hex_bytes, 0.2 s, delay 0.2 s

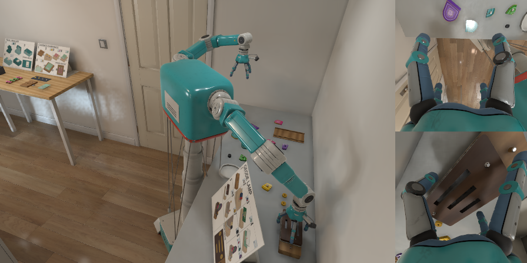R 452 1005 709, 1 100 -1, -94 1 34, 104, tips 0 -59 123, 95 0 110, 0 58 124, -96 0 108. L 290 619 1557, 0 100 0, 45 0 -89, 126, tips 0 73 123, 73 0 123, 0 -73 123, -73 0 123. Base. Camera 1058, 1 57 82, 100 -2 0

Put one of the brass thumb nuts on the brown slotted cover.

80B8097337E27E88002B9800800800800800800800800800800800800800800800800800800000800800800800800800800800800800800800800800800
